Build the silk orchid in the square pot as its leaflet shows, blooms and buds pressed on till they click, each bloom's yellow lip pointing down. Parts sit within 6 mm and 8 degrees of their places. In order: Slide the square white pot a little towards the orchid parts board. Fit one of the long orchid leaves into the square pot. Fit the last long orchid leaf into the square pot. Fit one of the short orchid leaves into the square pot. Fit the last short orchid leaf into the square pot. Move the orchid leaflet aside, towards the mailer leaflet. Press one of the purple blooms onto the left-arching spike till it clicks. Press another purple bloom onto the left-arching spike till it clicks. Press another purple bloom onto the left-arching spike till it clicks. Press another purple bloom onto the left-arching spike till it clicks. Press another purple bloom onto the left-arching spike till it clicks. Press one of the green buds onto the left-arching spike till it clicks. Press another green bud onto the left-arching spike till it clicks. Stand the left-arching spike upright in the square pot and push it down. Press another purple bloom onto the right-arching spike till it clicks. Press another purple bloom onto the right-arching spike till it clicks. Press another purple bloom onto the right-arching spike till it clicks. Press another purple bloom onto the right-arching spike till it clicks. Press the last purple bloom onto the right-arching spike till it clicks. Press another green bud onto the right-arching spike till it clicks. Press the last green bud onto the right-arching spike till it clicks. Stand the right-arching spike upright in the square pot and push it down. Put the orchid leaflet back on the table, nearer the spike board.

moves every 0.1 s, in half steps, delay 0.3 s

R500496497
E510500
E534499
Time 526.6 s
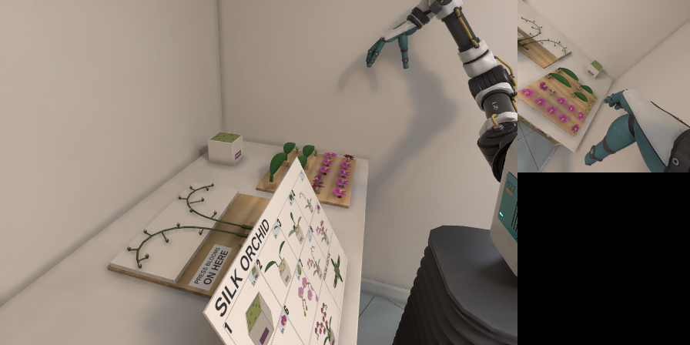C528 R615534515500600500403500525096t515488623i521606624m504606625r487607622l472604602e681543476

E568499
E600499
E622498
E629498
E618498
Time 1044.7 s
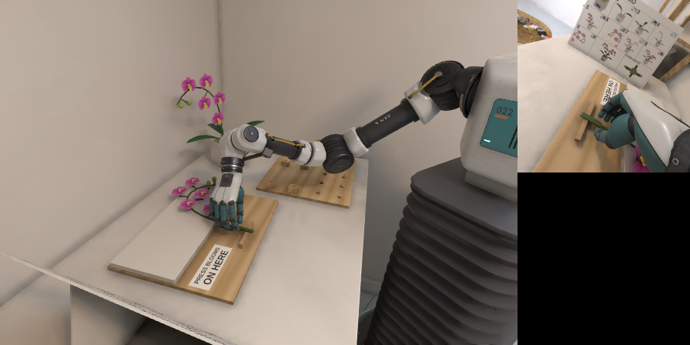C528 R490623409517598487468493406021t515529624i521565625m504564625r488565622l473567609e564592455

R503492500
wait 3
Rt500499500i500502500
Rt500490502i499512503m500493494r500495497l500499500
Rt500476502i497527502m501481477r501481484l503487495
Rt500466500i495533499m502480461r502474465l506474480
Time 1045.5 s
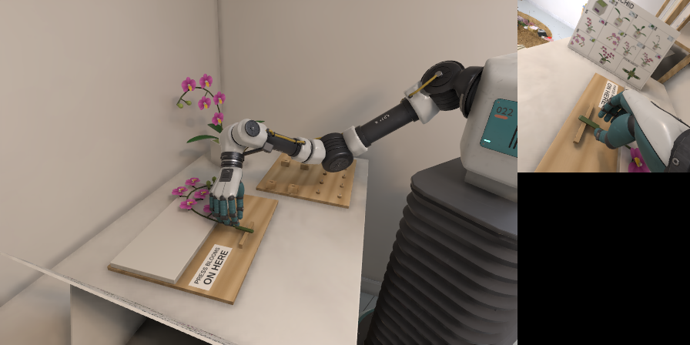C528 R490621409517598487468494406021t515529624i521565625m504564625r488565622l473567609e564591455

Rt500469497i495527496m502489464r502481456l506474461
Rm501499476r501495467l502486459
Rm500500488r500501481l500498475
Rm500500493r500500494l500501490
Ri500501500r500500498l500501497
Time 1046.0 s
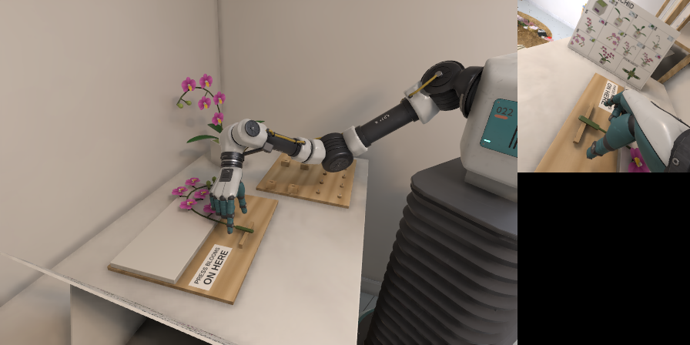C528 R490621409517598487468493406068t515491624i516604624m506544581r490539575l479537571e564591455

Rr500500498
Rr500501497l501500499
R500490503500504500500t500516502i500488502
R497478508500512503500t500517502i500489502
R491470517501524504500t500515501i500488501
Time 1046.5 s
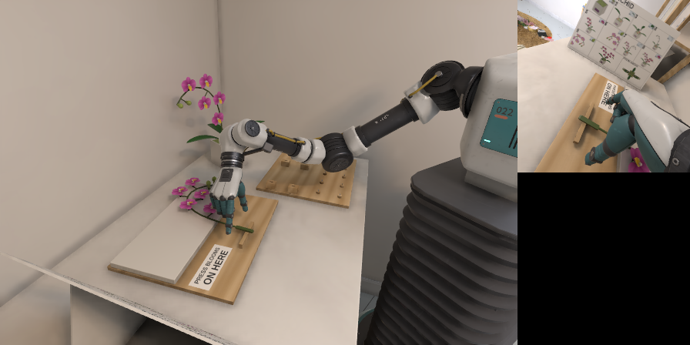C528 R490621409517598487468494406072t515488623i515606624m506544574r490540567l478539560e564591455

R486470525501534504500t500510500
R481474527501540504500t500511500i500498498
R481480529503542506500t500512500i500495499
R481484529501542507500t500510499i500491499
R481486529501542507500t500509500i499489500
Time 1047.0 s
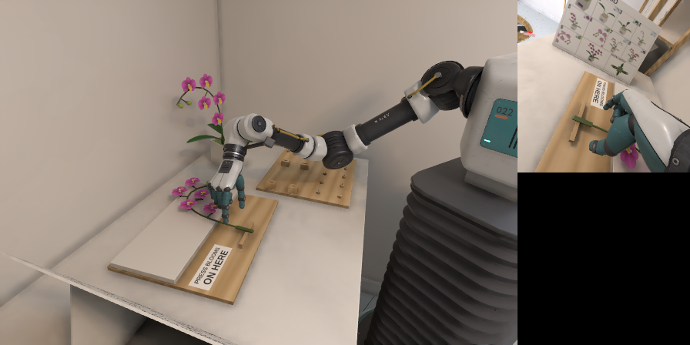C528 R487616413512598485449493414042t515510625i515590626m506544574r490540566l479539560e566591462

R481486529500542506500t500509500i499489500
R480488528501542504500t500508500i500488500
R480490528503540506500t500502500i500488500
R481492527503540506500t500503500i500494500
R481492527503542506500t500501500
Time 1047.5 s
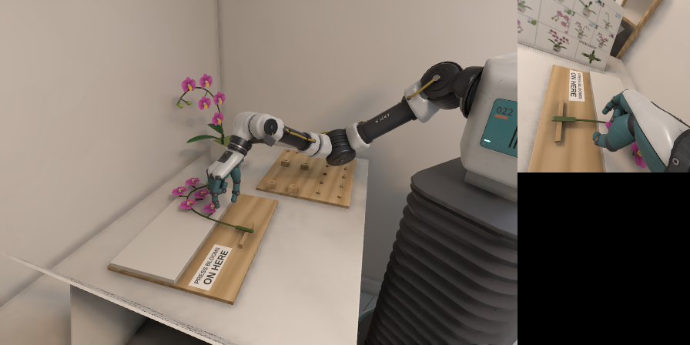C528 R481613420502599484422491438019t515525625i515574626m506544574r490540566l479539560e570592469

R483492528503542506500t501507499i501494499m500500499r500500499l500500499
R481492527501542507500t500501500i500498500m500500501r501500500
R480492528501542507500i500499500m500500501r500500501
R480494528503542506500r500500501
R480494528503542506500l500500501
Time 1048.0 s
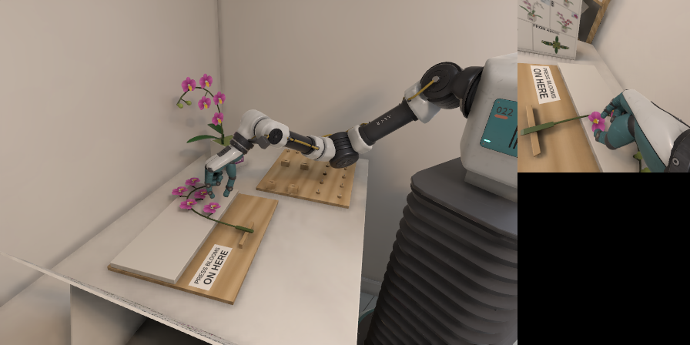C528 R475612428492599487406488468009t515530624i515565625m506544574r490540566l479539559e573595468

R480496528503542506500
R481496527503542506500
R481498527503542506500
R480498528503542506500
R481500527503538506500
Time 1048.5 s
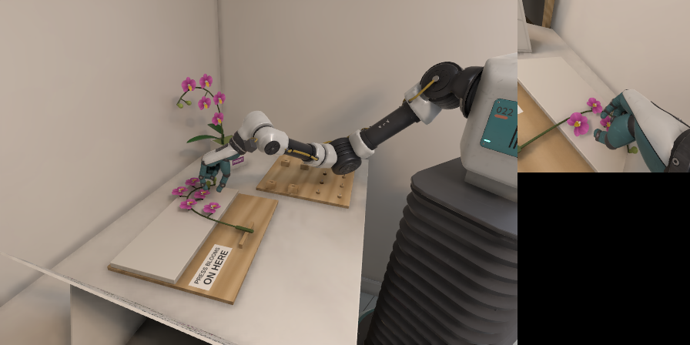C528 R470611435484598493401484503012t515528625i515566626m506544575r490540567l479539560e573598461

R484500524503534506500
R488502517501528504500
R493502513501522501500
R494502508501514501500
R499500504501508501500
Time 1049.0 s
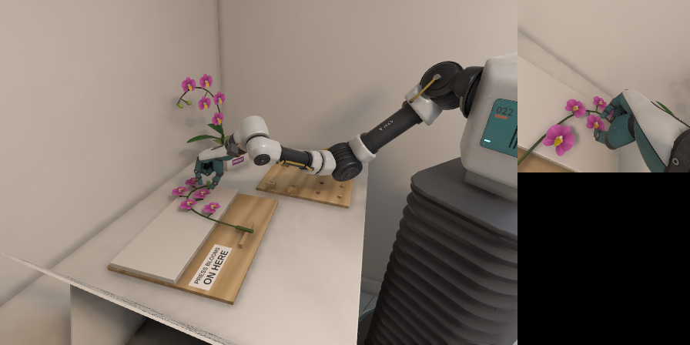C528 R465612442479598500408480533012t515528625i515566626m506544575r490540567l479539560e571599453

hold
hold
R499508499503500497500
R494522497504498493500
R492528497504498487500
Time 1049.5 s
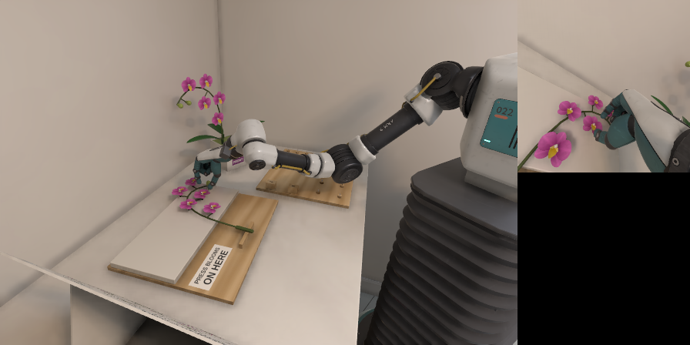C528 R463613443478598502410479539012t515528625i515566626m506544575r490540567l479539560e570599451

R493526499506500486500
R497520500504500490500
R500514500503500494500
R501504499
hold
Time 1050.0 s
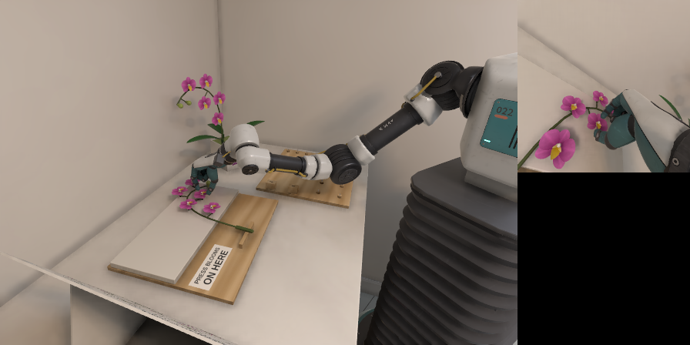C528 R462620443487599505409486538012t515528625i515566626m506544575r490540567l479539560e567597446

hold
hold
Rt500506500i500494500
hold
Rt500506500i500494500
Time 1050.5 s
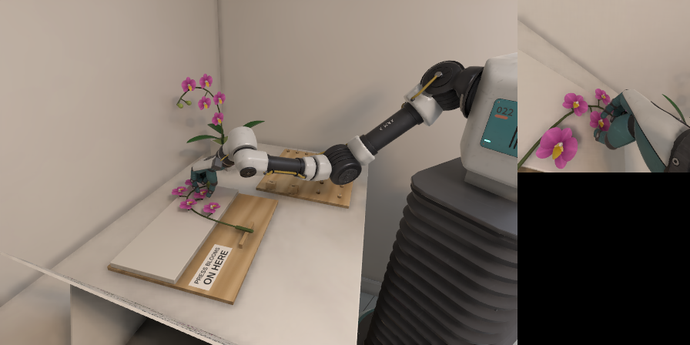C528 R462621443488599506409486538012t515528625i515566626m506544575r490540567l479539560e567597446

R503498500i501493500
Rt500500499i501493499
Rt500504498i501494498r500500499
Rt501510497i502491497m500500498r500500498l500501498
Rt501516496i502488496m500500497r500500497l501500497
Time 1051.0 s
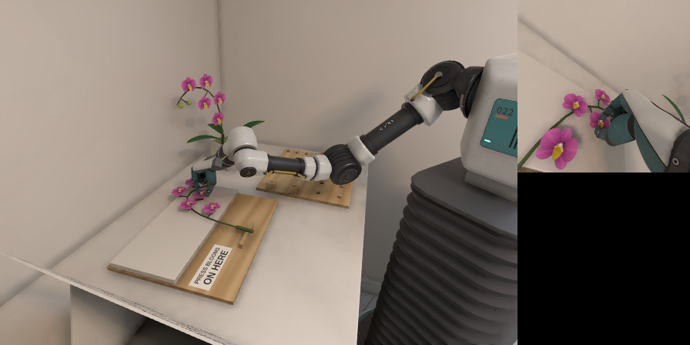C528 R462620443487599506409486538005t515532625i515561627m506544575r490540567l479539560e567597446

Ri502487495m500500497r500500497l501500497
Rt501514496m500500497r500500497l501501497
Ri502486495m500500497r500500497l501500497
Rm500500497r500500497l500500498
Rt502513496m500500497r500500497l500500498
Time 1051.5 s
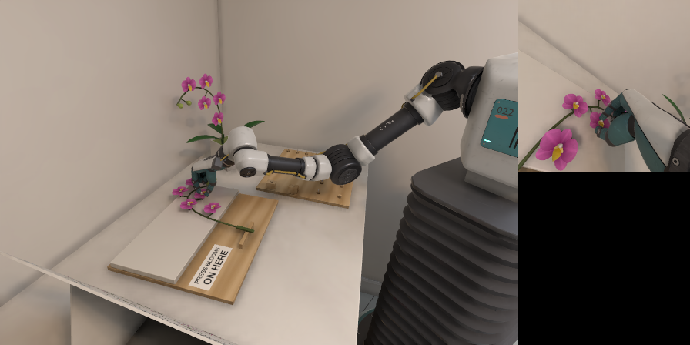C528 R462621443488599506408486538003t515534624i516560626m506544571r490540562l479540556e567597446

R503496500
R503488500m500500497r500501497l500501498
R503478500
R503464500m500500497l500501498
R501458499500498500500m500500497r499501499
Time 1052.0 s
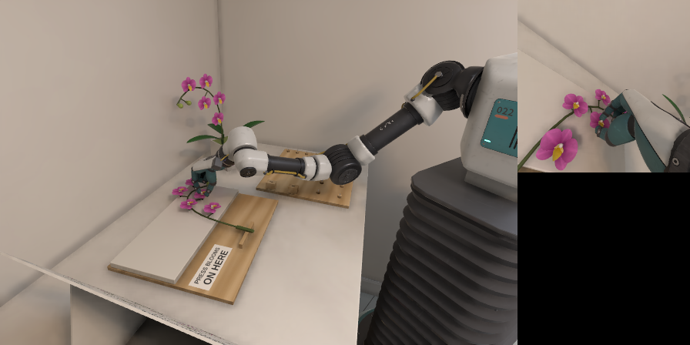C528 R462621443488599506408487538003t515534624i516560626m507544567r490540559l479540553e567597446

R497462489500494500500
R490470479500488500500
R488484473500486500500m500501499r500502499l500501499
R488492476499486501500
R493496482499490501500
